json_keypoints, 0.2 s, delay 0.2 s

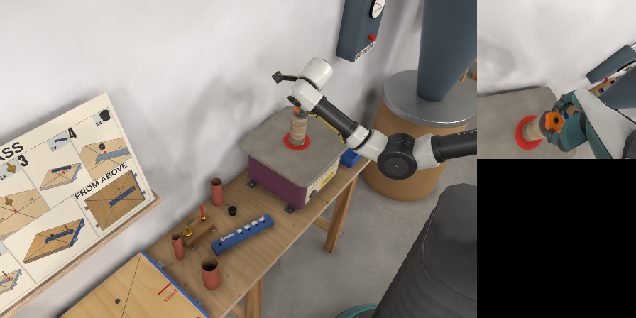R 606 -247 336, 0 1 -100, 47 -88 -1, 32, tips 15 23 124, 23 71 125, 6 70 125, -10 40 61, -21 39 55. Base. Camera 242 673 1099, 39 -58 -72, -84 -54 -2
{"arm": {"points": [605.7, -247.8, 456.3, 593.8, -223.6, 336.4, 618.6, -269.8, 336.1], "thumb": [15.0, 23.2, 124.0], "index": [23.5, 71.2, 125.4], "middle": [6.5, 70.2, 124.8], "ring": [-10.0, 40.0, 61.0], "little": [-21.0, 39.4, 54.9]}, "base": [0.0, 0.0, 0.000]}

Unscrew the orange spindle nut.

{"arm": {"points": [605.8, -247.3, 456.6, 587.7, -244.4, 336.5, 625.0, -248.9, 336.7], "thumb": [17.7, 54.8, 113.0], "index": [21.4, 53.3, 120.4], "middle": [5.3, 55.1, 119.8], "ring": [-9.9, 41.0, 57.5], "little": [-21.0, 40.0, 52.5]}, "base": [0.1, 0.0, 0.000]}
